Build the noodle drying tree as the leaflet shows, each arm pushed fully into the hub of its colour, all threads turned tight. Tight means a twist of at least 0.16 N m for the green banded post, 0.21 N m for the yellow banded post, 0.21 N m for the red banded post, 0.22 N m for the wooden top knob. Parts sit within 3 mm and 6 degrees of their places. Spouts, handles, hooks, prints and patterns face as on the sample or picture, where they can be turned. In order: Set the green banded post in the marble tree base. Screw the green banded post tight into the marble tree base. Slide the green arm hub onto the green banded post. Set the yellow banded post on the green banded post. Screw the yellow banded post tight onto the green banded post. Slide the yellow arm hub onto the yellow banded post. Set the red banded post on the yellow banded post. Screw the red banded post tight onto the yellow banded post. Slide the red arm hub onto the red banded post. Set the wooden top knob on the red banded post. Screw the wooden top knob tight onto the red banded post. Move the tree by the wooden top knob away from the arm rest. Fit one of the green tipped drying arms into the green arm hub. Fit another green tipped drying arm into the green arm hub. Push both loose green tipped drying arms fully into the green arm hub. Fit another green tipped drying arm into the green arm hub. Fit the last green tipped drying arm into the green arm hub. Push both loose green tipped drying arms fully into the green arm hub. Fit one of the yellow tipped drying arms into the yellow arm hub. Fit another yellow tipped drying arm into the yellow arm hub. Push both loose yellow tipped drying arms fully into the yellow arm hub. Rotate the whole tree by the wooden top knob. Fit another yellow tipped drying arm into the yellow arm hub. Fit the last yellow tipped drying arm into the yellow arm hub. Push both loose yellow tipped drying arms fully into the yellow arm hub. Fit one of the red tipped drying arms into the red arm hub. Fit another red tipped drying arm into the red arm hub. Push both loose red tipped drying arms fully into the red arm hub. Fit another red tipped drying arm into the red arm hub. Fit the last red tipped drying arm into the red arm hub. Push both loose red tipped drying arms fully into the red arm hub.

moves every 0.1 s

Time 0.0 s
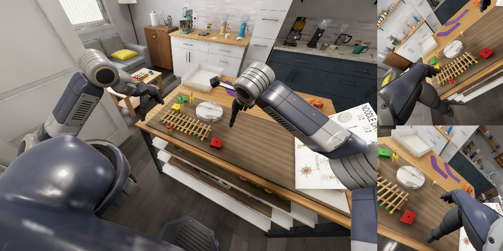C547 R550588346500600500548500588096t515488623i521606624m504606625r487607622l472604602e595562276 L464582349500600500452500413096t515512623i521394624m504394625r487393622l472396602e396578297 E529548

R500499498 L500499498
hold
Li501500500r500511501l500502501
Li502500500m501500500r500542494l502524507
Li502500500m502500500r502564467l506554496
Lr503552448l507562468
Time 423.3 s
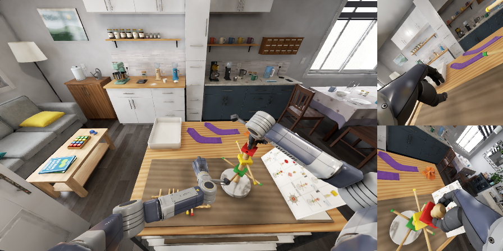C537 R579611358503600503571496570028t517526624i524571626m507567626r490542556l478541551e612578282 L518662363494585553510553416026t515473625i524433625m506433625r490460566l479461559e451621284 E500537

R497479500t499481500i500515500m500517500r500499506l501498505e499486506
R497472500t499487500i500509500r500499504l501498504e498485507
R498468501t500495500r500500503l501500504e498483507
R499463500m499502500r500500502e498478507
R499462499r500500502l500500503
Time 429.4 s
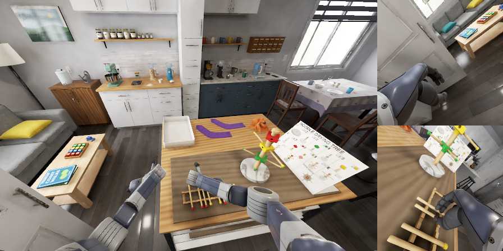C537 R544692343518598503597482515013t515533624i523561625m506560625r490540566l479539559e562614292 L424693340484599498598517514026t515473625i524433625m506433625r490460566l479461559e437628272 E500537

hold
R503507498
R505515498500500501500
R504518498
R502516498
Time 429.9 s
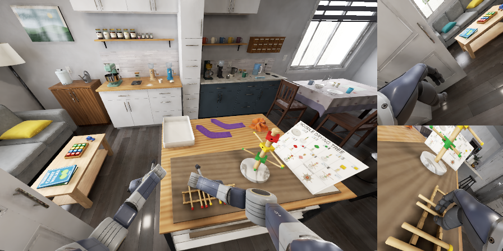C537 R545698343517599502597483515013t515533624i523561625m506560625r490540566l479539559e561615291 L424692340484599498598517514026t515473625i524433625m506433625r490460566l479461559e437628272 E500537

R501510498
hold
hold
Rt500504500i500496500m500497500
Rt500505500m500496500
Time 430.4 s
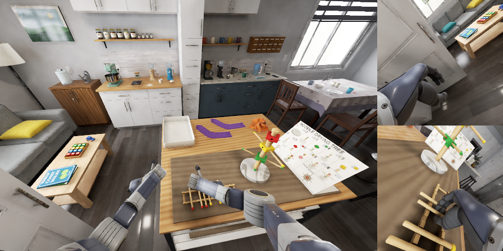C537 R545700342517599502597483515009t515535624i523559625m506559625r490540566l479539559e559616291 L424693340484599498598517514026t515473625i524433625m506433625r490460566l479461559e437628272 E500537

Ri500495500m500496500
Rt500499500m500501500
Rt500504498i500498499m500499499
Rt501509497i499497498m500497498r500501498l500500498
Rt501513496i499496498m500495498r500500497l501500497
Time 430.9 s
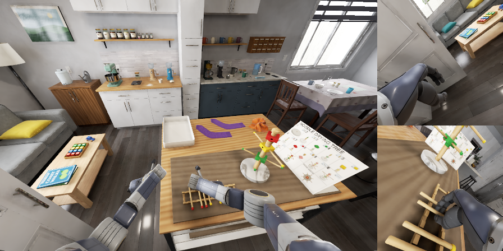C537 R545700342517599502597483515006t515536624i524557625m506558625r490540565l478539558e559616291 L424693340484599498598517514026t515473625i524433625m506433625r490460566l479461559e437628272 E500537

R500499499
Rt501510497i499495498r500500497l501501498
Rr500500497l500500498
Rl500500498
Rr500500497l500500498
hold
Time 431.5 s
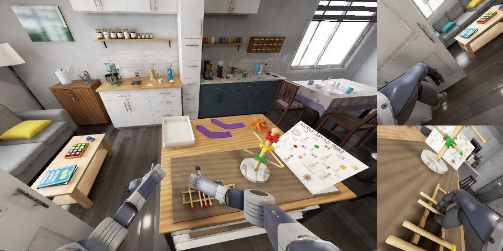C537 R545700342517599502597483515006t515537624i523557625m506558625r490540560l479540554e559616291 L424693340484599498598517514026t515473625i524433625m506433625r490460566l479461559e437628272 E500537

Rm499495498r500501497l500501498
hold
hold
R501500498m500495498r499501499l500501499
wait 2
Rr500501499l500500499
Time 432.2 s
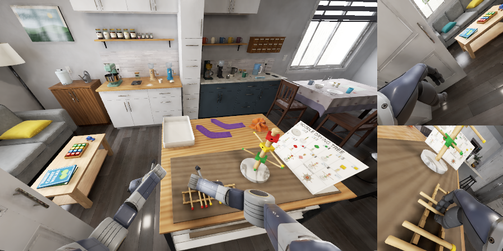C537 R545700342517599502597483515005t515537624i523557625m506557625r490542557l478542552e559616291 L424693340484599498598517514026t515473625i524433625m506433625r490460566l479461559e437628272 E500537

hold
R500493499 L500494499
R501482499 L500484499
R502471499500498500500e519493504 L500478498
R502465499500494500500e524491504 L500477498
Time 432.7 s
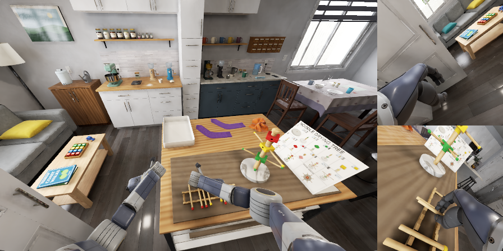C537 R546691342517599503597483517006t515537624i523557625m506557625r490542556l478541551e564614291 L424686340484599498598516514026t515473625i524433625m506433625r490460566l479461559e436629271 E500537

R503457500500490500500e529489502 L500482499
R505447502500485500500e535485502 L500491499
R506440502500481500500e538480502
R507437502500480500500e537475503
R507437502500480500500e535471503
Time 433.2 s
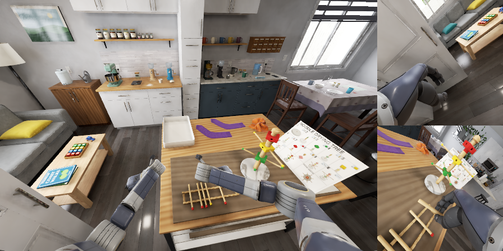C537 R548660344514599508587483546006t515537624i523557625m506557625r490542556l478541551e584605292 L424682340484599498598517514026t515473625i524433625m506433625r490460566l479461559e436629271 E500537

R507439502500479499500e533469502
R507443502500477499500e533467498
R507448502500476500500e533466494
R507454503500474500500e534468487
R508461503500473500500e533471481
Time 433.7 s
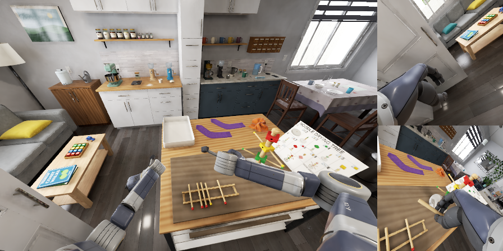C537 R552634346511598514561483577006t515537624i523557625m506557625r490542556l478541551e603587289 L424682340484599498598517514026t515473625i524433625m506433625r490460566l479461559e436629271 E500537

R509468503500473500500e533473475
R509474503500472500500e532476469
R508478503500471501500e530479464
R509483504500470501500e525480463
R508488503500473500500e519483468
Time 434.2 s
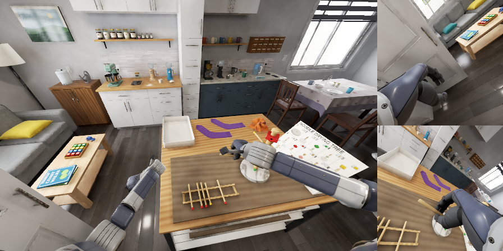C537 R557620349501599517507483598005t515537624i523557625m506557625r490542556l478541551e619574272 L424682340483599498598517514026t515473625i524433625m506433625r490460566l479461559e435629271 E500537

R507492503501478500500e513487475
R504496502501486501500e507491485
Re502496495
R499500500500499500500
hold
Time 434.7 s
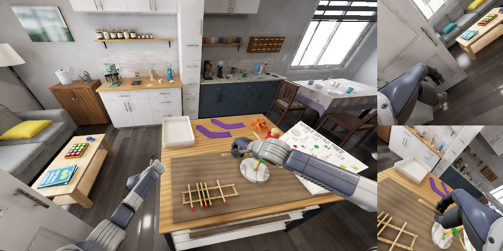C537 R558618350498598517490483598005t515537624i523557625m506557625r490542556l478541551e623570264 L424683341483599498598517514026t515473625i524433625m506433625r490460566l479461559e435629271 E500537

hold
R499499498
hold
R499499498
R498499498
hold
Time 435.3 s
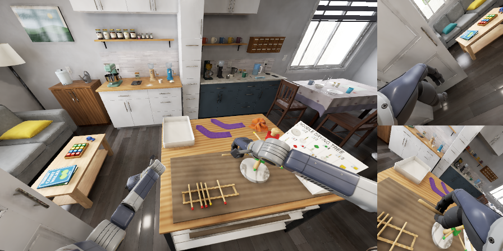C537 R558618350498598517490483598005t515537624i523557625m506557625r490542556l478541551e623570265 L424683341483599498598517514026t515473625i524433625m506433625r490460566l479461559e435629271 E500537

hold
hold
B500498500
B500492500
B500484500
B500475501
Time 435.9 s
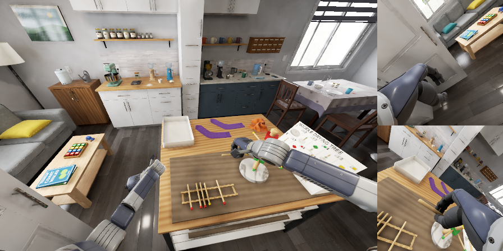C537 R558618349498599517490483598005t515537624i523557625m506557625r490542556l478541551e626570265 L425683341484599498598516514026t515473625i524433625m506433625r490460566l479461559e438629271 E500537

B500467501
B500460500
B500454500
B500449501
B500445501
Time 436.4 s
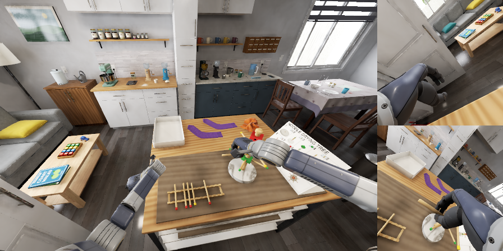C537 R558618350498599517490483598005t515537624i523557625m506557625r490542556l478541551e623570265 L424683341484599498598517514026t515473625i524433625m506433625r490460566l479461559e436629271 E500537

B501442501
Rt500509497i499496499m500494497r500501500 B501440501
B500439501
B500440501
B500442501
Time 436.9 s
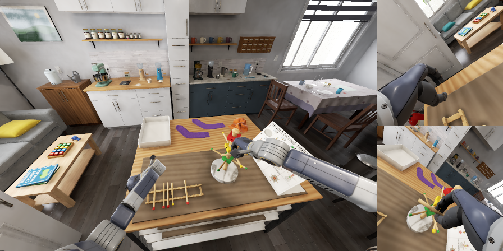C537 R558618349498599517490483598006t515537624i523558625m506557624r490543556l478541551e623570264 L424683340483599498598517514026t515473625i524433625m506433625r490460566l479461559e435629271 E500537

B500444501
B500448501
B501454501
B501461501
B500468501
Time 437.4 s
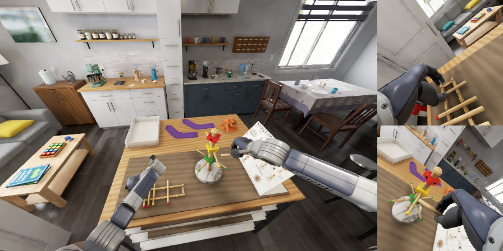C536 R557618350498598517490483598006t515537624i523558625m506557624r490543556l478541551e623570265 L423682341483599498598517514026t515473625i524433625m506433625r490460566l479461559e436629271 E500537

B500475500
B500483500
B500491500
hold
hold
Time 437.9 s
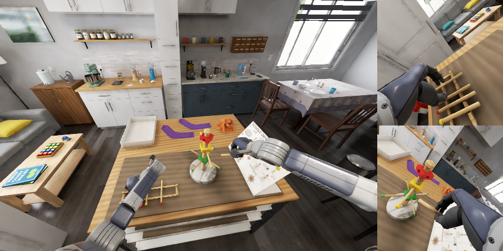C537 R557618350498598517490483598006t515537624i523558625m506557624r490543556l478541551e622570265 L423682340483599498598517514026t515473625i524433625m506433625r490460566l479461559e434629271 E500537

hold
hold
hold
hold
hold
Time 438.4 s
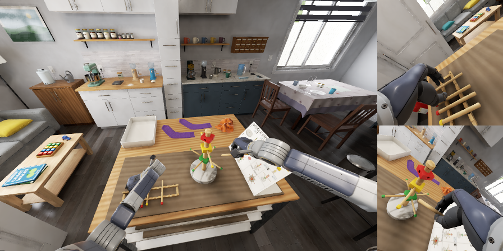C537 R558618350498599517490483598006t515537624i523558625m506557624r490543556l478541551e623570265 L424683340483599498598517514026t515473625i524433625m506433625r490460566l479461559e435629271 E500537

hold
hold
L506505499t500498500i500501500m500501500
L515510499t500495500i500505500m500505500
L522515499t500496499i500502499m500502499
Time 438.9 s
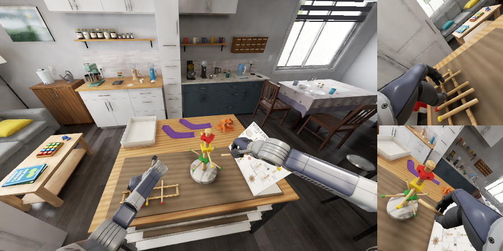C537 R558618350498598517490483598006t515537624i523558625m506557624r490543556l478541551e623570265 L427685341483599498598517514023t515472625i524434626m506434626r490460566l479461559e437628272 E500537

L525518499t501491498i499504499m500504499r500500498l500500498
L522516499t500499500i500501500m500501500r500499500l501500500
L516511499500500500500t500496499i500503500m500503500r500500499
L508505499t500494498i500504499m500504499r500499498l500499498
Lt500501500i500499500m500501500r500500501l500500501
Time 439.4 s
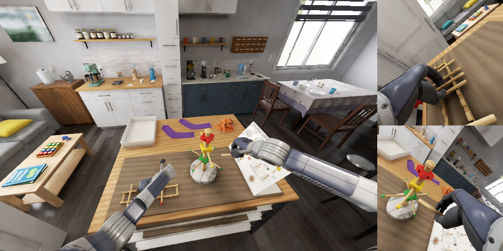C537 R558618349498598517490483598006t515537624i523558625m506557624r490543556l478541551e623570264 L437692341483598498597517514011t515465623i523439625m506439625r490460565l479461559e442627276 E500537

L499500499t500499500i499500500m500501500r500500501l500500501
Lt500504502i500500501m500499501
L499501499t500501500i500500501m500501500
L500508499t500495499i500502500m500503499r500500498l500500498
L501516498t500501500i501500500m500500501r500500501l500500501
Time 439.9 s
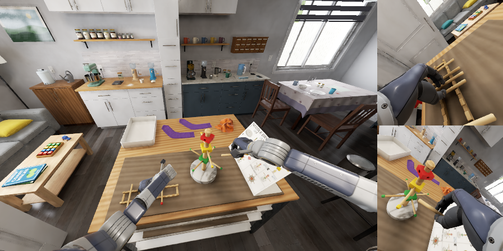C537 R558618350498598517490483598006t515537624i523558625m506557624r490543556l478541551e623570265 L437694341483599498598517514011t515465623i523439625m506440625r490460565l479461559e443627276 E500537

L500518498t500502501m500499501r500500501l500500501
L499515499r500500501l500500501
L499509499
hold
hold
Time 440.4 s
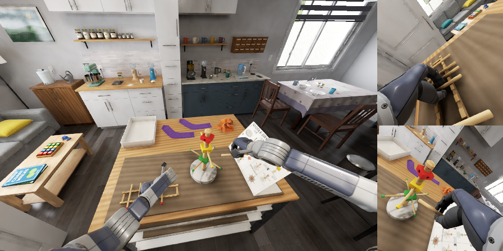C537 R558618350498598517490483598006t515537624i523558625m506557624r490543556l478541551e623570265 L437700341483598498597517514012t515467624i524439625m506440625r490460566l478461560e445626278 E500537

Lt500496500i500504500m500504500
Lt500495500i500505500m500505500
Lt500495500i499505500m500505500
Lt499500500i499506500m500499500
Lt500495498i499502499m500502499
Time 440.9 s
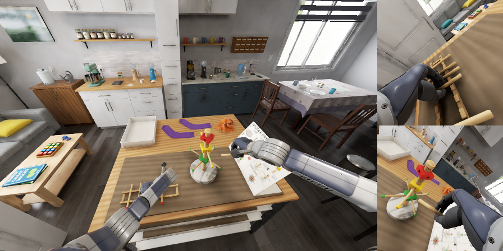C537 R558618350498598517490483598006t515537624i523558625m506557624r490543556l478541551e623570265 L437700341483598498597517514007t515465625i524443626m506443626r490460566l478461560e445626278 E500537

Lt501491497i499503498m500504498r500500498l501500498
Lt502486496i499503498m500506498r500500497
Li499504498r500500497l501500497
Lr500500497
L499501499t501489496i499505498m499506497r500500497l501500497
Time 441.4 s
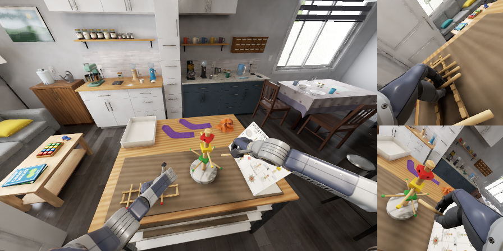C537 R558618350498598517490483598006t515537624i523558625m506557624r490543556l478541551e623570265 L437700341483598498597517514004t515463624i523443625m507444625r490460563l479461557e445626278 E500537

Lr500500497
hold
Lm500505498r500500497l500500498
hold
R499500500 L499499498
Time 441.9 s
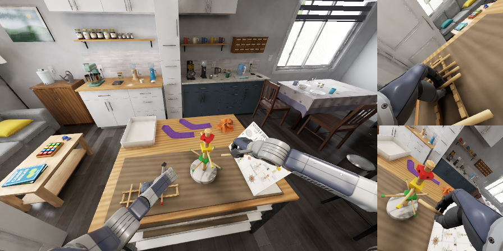C537 R558618350498598517490483598006t515537624i523558625m506557624r490543556l478541551e623570265 L438700341483598498597517514004t515463624i523443625m507444625r491460559l479461553e445626279 E500537

R499506509499500500500 L498490498r499499498l500499498
R499513521 L499480499500501500500
R500520534498499499500 L504476502500504501500m499506497
R501525543497498499500e483506532 L510474506501509502500
R501528548497498500500e479506535 L522472512501517504500r500498499l500499499
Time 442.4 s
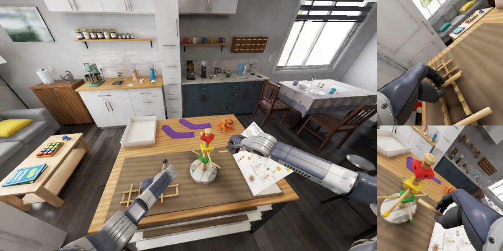C537 R558627364498599513489487598006t515537624i523558625m506557624r490543556l478541551e618573275 L440691342482598499598518507004t515463624i523443625m506444625r490459557l479460552e443627276 E500537

R501529548497499499500e476507535 L532469517502524506500
R500526543498499499500e474508533 L537467520502528507500
R498520534499499500500e476508527 L538467520502529507500
R492512519 L538466520503529507500
R487504507500500500500 L537466520504530506500e496496508
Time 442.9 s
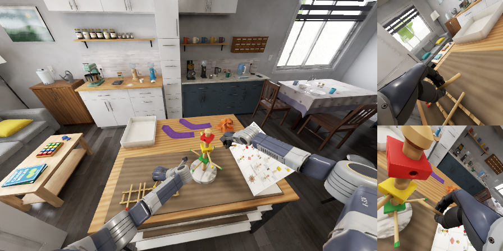C537 R557640384499600509487491599006t515537624i523558625m506557624r490543556l478541551e606576289 L459673353473595515586531460004t515463624i523443625m506444625r490458556l478459551e444627276 E500537

R491500500 L537466520504530505500
R496499499 L536467520505529505500
L536467521506529505500
L537467521506530504500
L536467521506530504500
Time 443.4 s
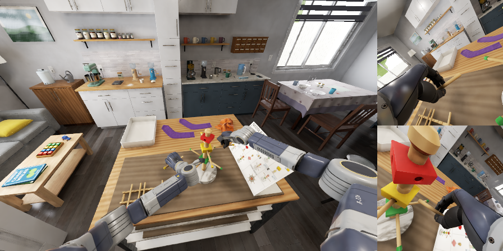C537 R555640385499600509487491599006t515537624i523558625m506557624r490543556l478541551e604577291 L481654367478590538548544424004t515463624i523443625m506444625r490458556l478459551e440624280 E500537

L534467520507528503500t500490497i500504499r500499500e488491511
R499499498 L529472517506524502500e489490512
L525478513505519502500e493490510
L521487508503512501500
L516494504501505500500
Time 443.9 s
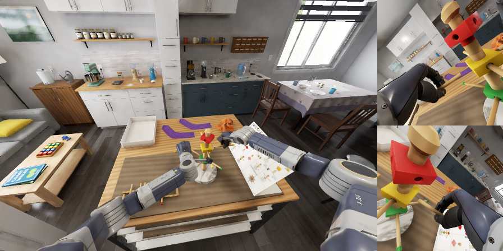C537 R555640385499600509487491599006t515537624i523558625m506557624r490543556l478541551e605577291 L497641376492585552512553416004t515463624i524443625m506444625r490457556l478459551e437620285 E500537

L509497501500502499500
hold
hold
L498500499
hold
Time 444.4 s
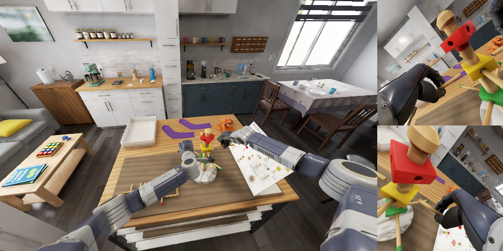C537 R555640385499600509487491599006t515537624i523558625m506557624r490543556l478541551e605577291 L500640376493585552511553416004t515463624i524443625m506444625r490457556l478459551e438619287 E500537

hold
R496499498500499500500 L502500500500500502500
R493500498500497500500 L505501500500500503500
R492500497500497501500 L506500500500501502500
R493499497 L505499501500501502500
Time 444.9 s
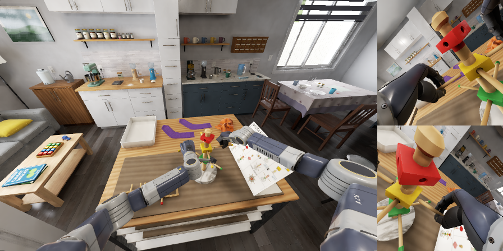C537 R553641384498600508484491598006t515537624i523558625m506557624r490543556l478541551e604577291 L502641377491585552509553416004t515463624i524443625m506444625r490457556l478459551e440618288 E500537

R493499498 L505499500
R493499498 L504500499
R494499497 L504500499
R493499497 L504499500
L502499499
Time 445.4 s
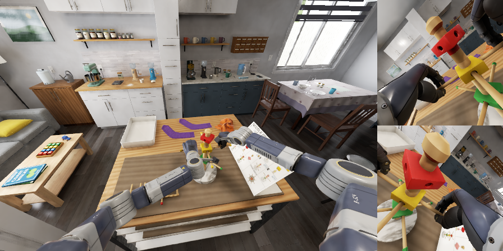C537 R550641384498600508484491598006t515537624i523558625m506557624r490543556l478541551e603578292 L504641378490585552508553415004t515463624i524443625m506444625r490457556l478459551e442617290 E500537

hold
hold
Rt501505499i500498499m500498499 Lt501495499i500502500m500503499
R498499499t501500500i500501500m500499500 L499499498t501500500i500501500m500501500
R499499499t500498500i500502500m500501500 L498499498t500502500i500498500m500498500
R501498498t500497500i500503500m500503500 L496498498t500503500i500497500m500497500
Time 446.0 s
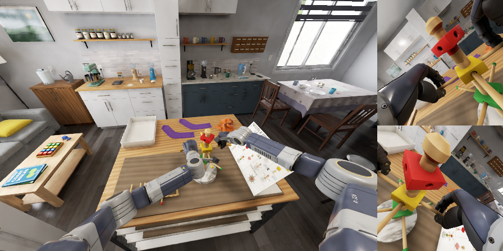C537 R550641384498600508484491598008t514535624i523559625m507558625r490543556l478541551e603578292 L505641378490585552508553415007t514465624i524443626m506443625r490457556l478459551e442617289 E500537

R506492499t500497500i500504500m500504500 L491493494t500503500i500496500m500496500
R513486500t500493500i500507500m500508500r500499502l500499501e505491498 L485488490t500507500i500492500m500492500r500501502l500501501
R522487500i500506500r500500504l501497503e508490495 L477490489t500507500i500493500m500492500r500500504l500502505
R529491501t501495500r500499504l501498505 L470493490t501506500r500501505
R535495503r500497504 L463496492r500501503e475508482
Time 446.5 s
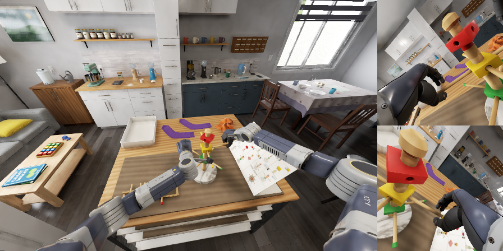C537 R560636385498600508484491598023t514528624i523566625m507566625r490542560l479539554e607574289 L495637374490585552508553416024t514473624i524434626m506434625r490457560l478461554e434620284 E500537

R538498504m500501500r500498504 L459500494i499499500r500503504e474508479
R534506504t500499500r500499505l500501503 L464507499l501500502e480507479
R525516503i501501500 L472515504500499499500r500502503e488505484
R513528501500501499500r500500502l500500502 L484525511r500500502e496503494
R503537500r500500501l500500501 L493534517501500499500l500500502e503500503
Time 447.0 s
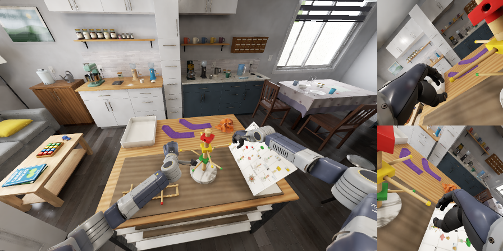C537 R576642387498600508484491598026t515527624i524567625m507567625r490540565l478540558e609579285 L479643375491585552509553416026t515474624i523433626m506433625r490461564l479461557e426624275 E500537

R497542500500502499500l500500501 L498537520501500498500r500499501e507498508
R497541500 L498536520r500499501l500500502e509496511
R497535499501501499500 L499530516500499498500
R498526498501501499500l501499501 L499522511
R497513498 L499511504
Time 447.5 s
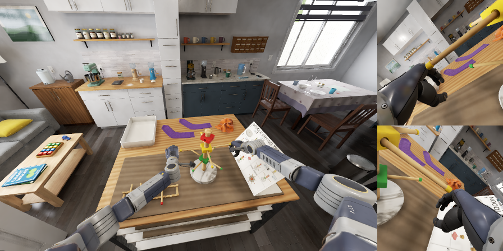C537 R575663387499600509486491599026t515527624i524568625m507567625r490540566l478540559e604589286 L479661385493585552511553416026t515474624i523433626m506433625r490459566l479461559e430623279 E500537

hold
R499498498
hold
L499500499
hold
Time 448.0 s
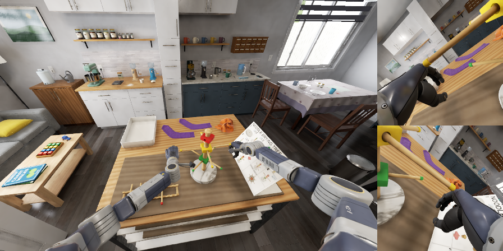C537 R575664388499600509487491599026t515527624i524568625m507567625r490540566l479539560e603590287 L478662385493585553511553416026t515474624i523433626m506433625r490459566l479461559e430623279 E500537

R500499500
hold
hold
hold
R495499500 L504498498
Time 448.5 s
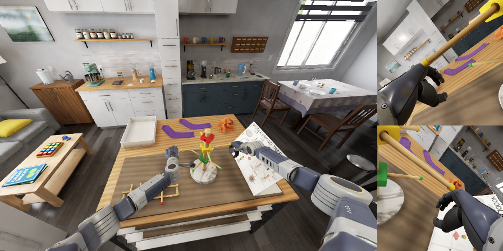C537 R575664388499600509487491599026t515527624i524568625m507567625r490540566l479539560e603590287 L478662385493585553511553416026t515474624i523433626m506433625r490459566l479461559e430623279 E500537

R491500502 L508497497
R490501502 L508498498501501500500
R491500501 L507499500
R492499498500501500500 L506499500
R492499497 L507499500
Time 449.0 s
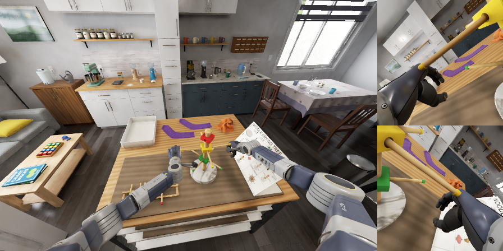C537 R571664389499600509488491599026t515527624i524568625m507567625r490540566l479539560e601590289 L482662386493584553511554416026t515474624i523433626m506433625r490459566l479461559e432622280 E500537

R491500496 L509499499
R489500495 L510499499
R487499495 L511499499
R487499496e496497506 L512499498
R486500496 L512499498
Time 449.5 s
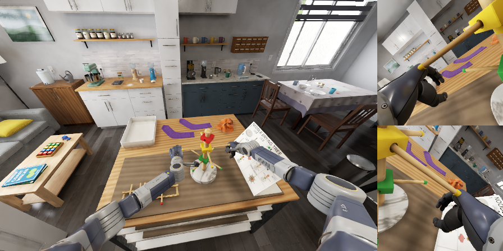C537 R569665388497600508489492599026t515527624i524568625m507567625r490540566l479539560e601590288 L485662386495584553512554416026t515474624i523433626m506433625r490459566l479461559e434622282 E500537

R485500496 L512499499
R485500496 L512499499
R486499496 L511499499
R486500496
R487500496
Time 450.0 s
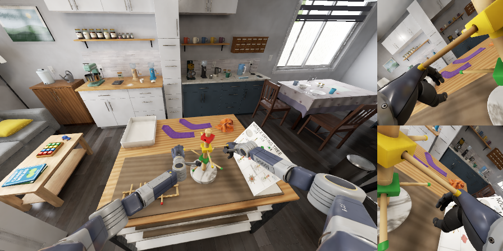C537 R566665387497600508489491599026t515527624i524568625m507567625r490540566l479539560e602590288 L488662387496584554513554416026t515474624i523433626m506433625r490459566l479461559e436621283 E500537

R487500496
hold
L509498496499500504500
hold
hold
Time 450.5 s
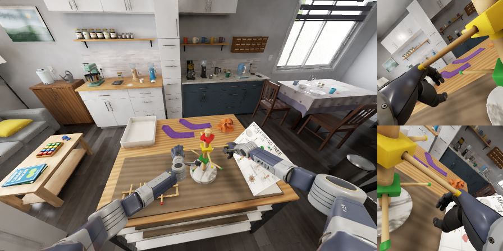C537 R566665386495600508490491599026t515527624i524568625m507567625r490540566l479539560e602590288 L487662387497585553513553416026t515474624i523433626m506433625r490459566l479461559e435621283 E500537

R498498499 L498498496
R509497500 L486499493500499505500e494500498
R520497498 L474503489498493504500e493503494
R529497494 L467508485497487501500t500499500i500501500m500501500e496507490
R536498487 L461513477495479499500e500509486
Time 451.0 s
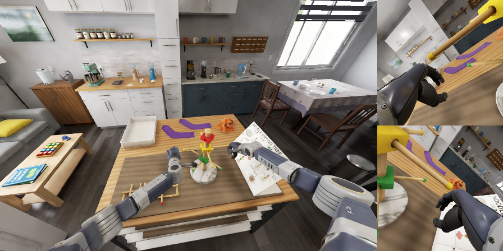C537 R574664386498600508488491599026t515527624i524568625m507567625r490540566l479539560e605589286 L478664383491586551519551416026t515474624i523433626m506433625r490459566l479461559e432623279 E500537

R539498481500501499500 L456517471494473497500e504510485
R526499477 L454519468494470496500t500495499i500503499m500502499e506509486
R505499476500501500500 L452520467494469496500t500498500i500502500m500502500e506507489
R482499478 L450520467494469496500t500496499m500502499e504505492
R467499480500501499500 L449521468494469495500t500499500i500501500m500502500
